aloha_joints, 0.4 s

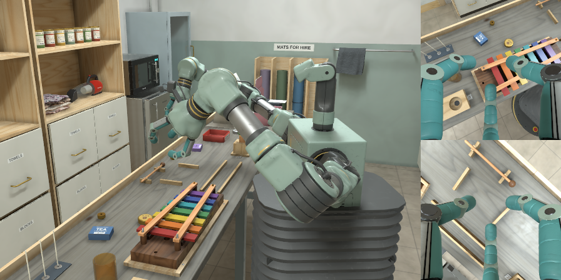R joints 115 65 -87 76 -113 120 -104, 519 -445 219, 28 29 -92, -14 -93 -34, 45, tips 0 -31 147, 27 16 146, -26 15 147. L joints 121 62 -76 102 -95 93 -83, 491 248 351, 52 -52 -67, -38 -85 37, 46, tips 0 31 146, 27 -15 146, -26 -16 146. Torso joints 253. Base. Camera 404 1228 665, -2 -95 -30, -100 2 -1
[2.119, 1.081, -1.330, 1.782, -1.657, 1.625, -1.447, 0.32, 0.000, 0.031, 0.146, 0.027, -0.015, 0.146, -0.026, -0.016, 0.146, 2.013, 1.138, -1.521, 1.330, -1.980, 2.093, -1.812, 0.32, 0.000, -0.031, 0.147, 0.027, 0.016, 0.146, -0.026, 0.015, 0.147, 0.253, 0.000, 0.000, 0.000]

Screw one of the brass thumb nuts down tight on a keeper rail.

[2.120, 1.081, -1.331, 1.782, -1.657, 1.625, -1.447, 0.32, 0.000, 0.031, 0.146, 0.026, -0.016, 0.146, -0.027, -0.016, 0.146, 1.971, 1.047, -1.702, 0.962, -2.124, 2.146, -1.954, 0.32, 0.000, -0.032, 0.146, 0.026, 0.016, 0.146, -0.026, 0.015, 0.147, 0.253, 0.000, 0.000, 0.000]
